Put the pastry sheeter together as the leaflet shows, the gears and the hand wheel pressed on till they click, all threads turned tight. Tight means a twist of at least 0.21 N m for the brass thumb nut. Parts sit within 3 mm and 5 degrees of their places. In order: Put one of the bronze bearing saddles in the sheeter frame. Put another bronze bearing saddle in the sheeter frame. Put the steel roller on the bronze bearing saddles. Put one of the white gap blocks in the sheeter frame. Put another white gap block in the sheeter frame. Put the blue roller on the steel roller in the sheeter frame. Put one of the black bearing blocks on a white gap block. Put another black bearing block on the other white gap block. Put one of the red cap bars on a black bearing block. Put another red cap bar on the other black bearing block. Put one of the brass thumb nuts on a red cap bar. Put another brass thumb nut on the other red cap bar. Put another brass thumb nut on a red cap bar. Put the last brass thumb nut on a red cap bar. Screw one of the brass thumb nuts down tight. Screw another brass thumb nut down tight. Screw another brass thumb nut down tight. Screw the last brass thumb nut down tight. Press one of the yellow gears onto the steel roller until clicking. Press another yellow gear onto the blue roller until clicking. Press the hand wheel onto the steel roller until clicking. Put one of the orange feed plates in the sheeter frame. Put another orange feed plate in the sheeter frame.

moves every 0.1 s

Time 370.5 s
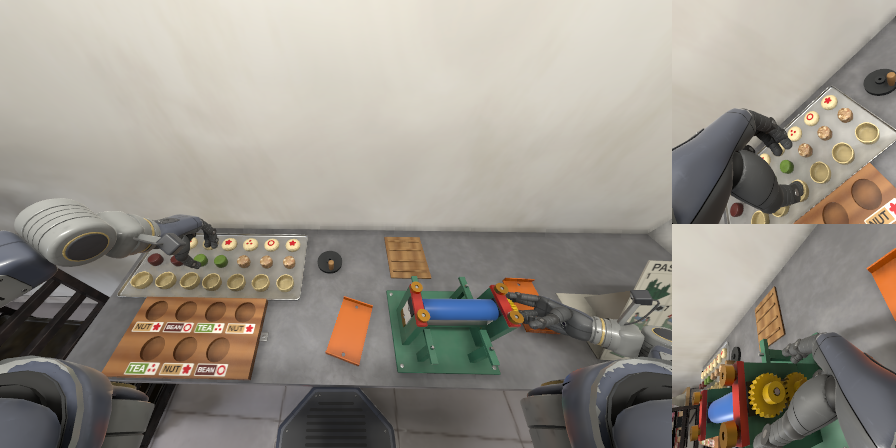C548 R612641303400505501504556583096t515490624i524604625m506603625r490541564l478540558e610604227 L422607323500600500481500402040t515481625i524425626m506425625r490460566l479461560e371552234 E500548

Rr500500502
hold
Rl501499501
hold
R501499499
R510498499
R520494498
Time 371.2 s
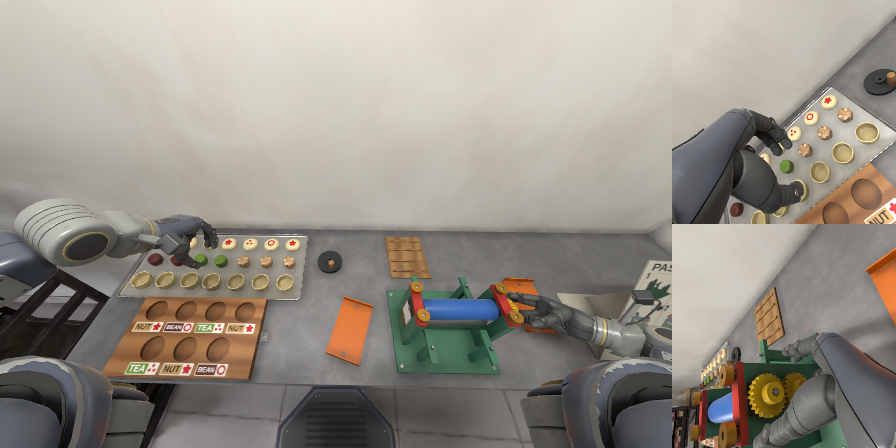C548 R613641303400505501504556583096t515490624i524604625m506604625r490541566l479539560e611603228 L422607323500600500481500402040t515481625i524425626m506425625r490460566l479461560e371552234 E500548

R522483499
R521471501e513481508
R517460506502498498500e514477507
R509456513505495496500e513479511
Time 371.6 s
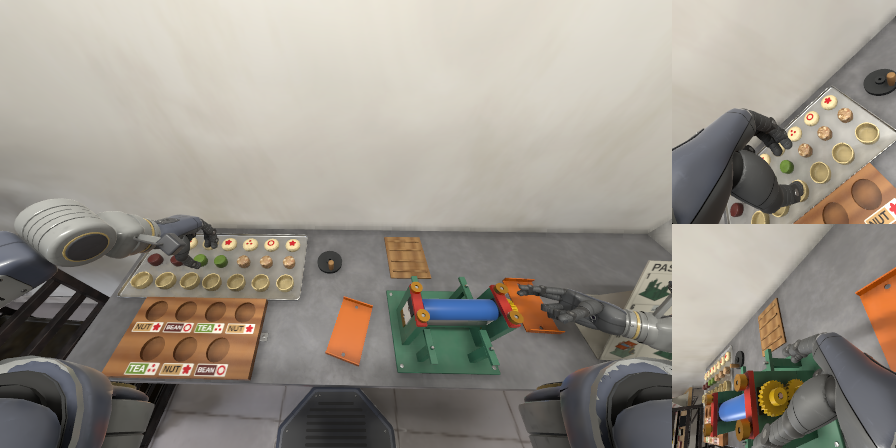C548 R622630304400506500504555584096t515490624i524604625m506604625r490541566l479539560e616595232 L422607323500600500481500402040t515481625i524425626m506425625r490460566l479461560e371552234 E500548

R487469528511489493500e509489520
R466486542516483490500e503498528
R454497548518480488500e499502534
R451501547519480488500e497501537
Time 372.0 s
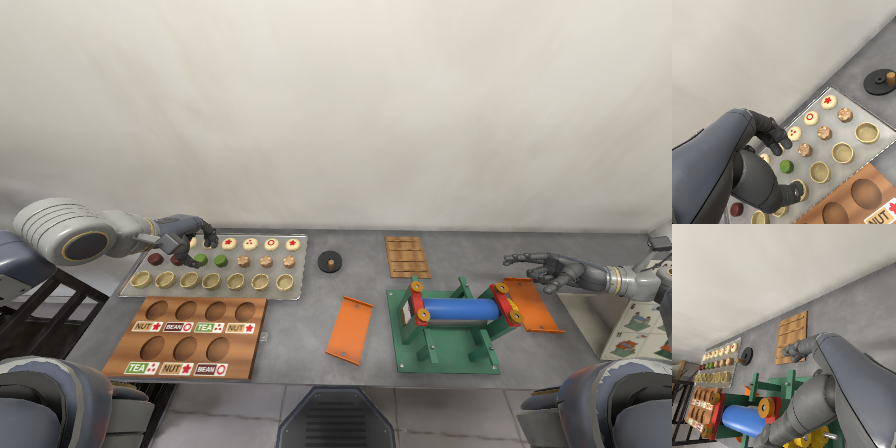C548 R612622319405523481490537592096t515490624i524604625m506604625r490541566l479539560e618592244 L422607323500600500481500402040t515481625i524425626m506425625r490460566l479461560e371551234 E500548

R449502544520480487500e496500537
R449501539520479487500e494499536
R450499532521479486500e494498533
R451498525522478486500e494496527
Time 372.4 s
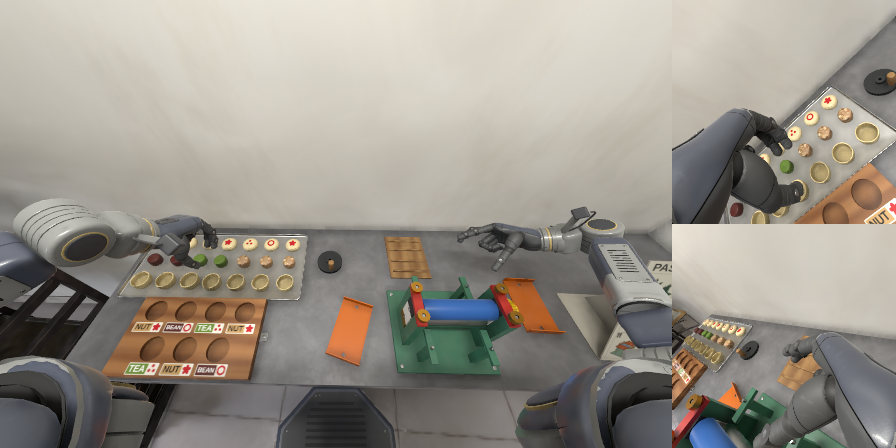C548 R590624336421549463464513592096t515490624i524604625m506604625r490541566l479539560e616592259 L422607323500600500481500402040t515481625i524425626m506425625r490460566l479461560e371551233 E500548

R453498517522478486500
R455498509521478486500
R457497502521478486500
R458497496522478486500e499496506
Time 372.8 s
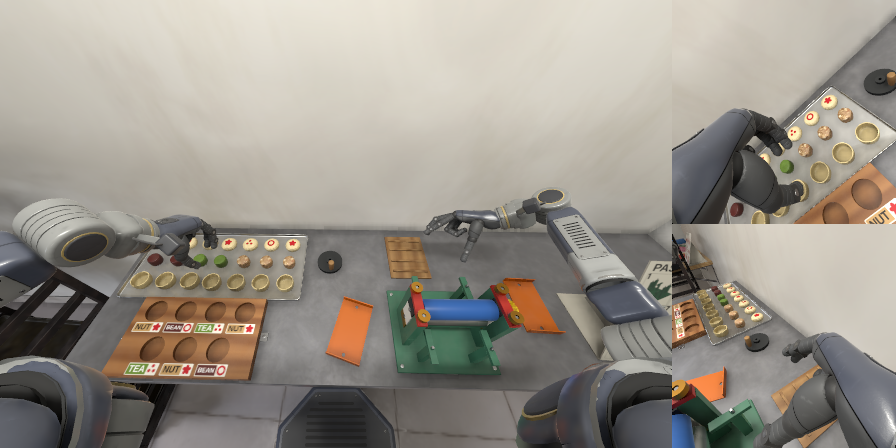C548 R574624342445573460439498579096t515490624i524604625m506604625r490541566l479539560e614591267 L422607323500600500481500402040t515481625i524425626m506425625r490460566l479461560e371551233 E500548

R458497493522478486500e501493505
R457498492521478486500
R451502493521478486500
R444508496521479487500e491499519
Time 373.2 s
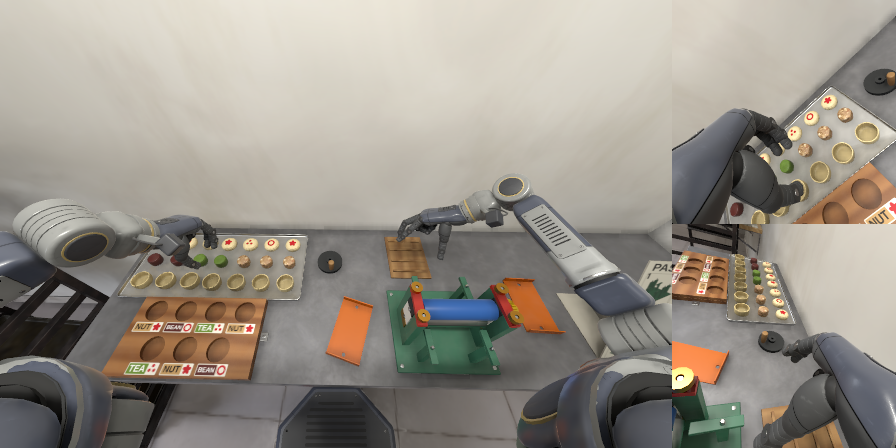C548 R553625340480595477412493547096t515490624i524604625m506604625r490541566l479539560e613589271 L422607323500600500481500402040t515481625i524425626m506425625r490460566l479461560e371551233 E500548

R439514500518482489500e486499527
R438519503514485491500e480501532
R440524507510489494500e474504535
R442528510507493496500e469507534
